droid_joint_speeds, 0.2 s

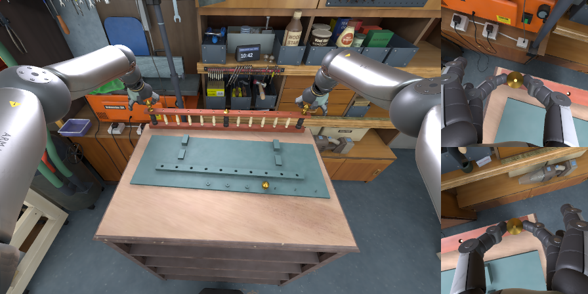R joints 96 20 -122 37 -49 8 -142, 850 -341 148, 51 -11 -85, -19 -98 2, 20, tips 0 -20 144, 23 77 146, 0 19 146, -23 78 145. L joints 97 22 -126 38 -47 12 -141, 844 368 148, 50 11 -86, 20 -98 -1, 20, tips 0 21 145, 23 -79 145, 0 -17 146, -23 -77 145. Torso joints 886. Base. Head 3 48. Camera 138 4 651, 67 3 -74, 5 -100 0

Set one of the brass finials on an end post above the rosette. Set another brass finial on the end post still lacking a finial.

[-0.03, -0.02, -0.02, -0.04, 0.01, 0.00, -0.01, 0.95, 0.000, 0.000, 0.000, 0.000, 0.000, 0.000, 0.000, 0.000, 0.000, 0.000, 0.000, 0.000, -0.04, -0.02, -0.01, -0.05, 0.03, 0.01, 0.00, 0.95, 0.000, 0.000, 0.000, 0.000, 0.000, 0.000, 0.000, 0.000, 0.000, 0.000, 0.000, 0.000, 0.000, 0.000, 0.000, 0.00, 0.00, 0.00]
